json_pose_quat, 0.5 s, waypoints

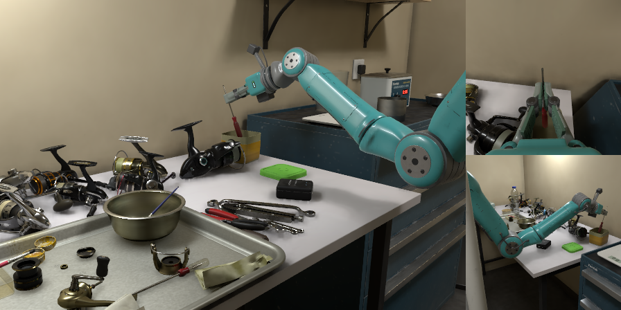R 1080 -57 174, 90 16 -41, 17 -99 0, 2. Camera 199 799 327, 69 -68 -25, -70 -71 0
{"arm": {"position": [1.080, -0.057, 0.174], "rotation": [0.047, -0.837, -0.072, -0.541], "gripper": 0.002}}

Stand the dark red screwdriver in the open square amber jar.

{"arm": {"position": [1.086, -0.056, 0.116], "gripper": 0.000}}
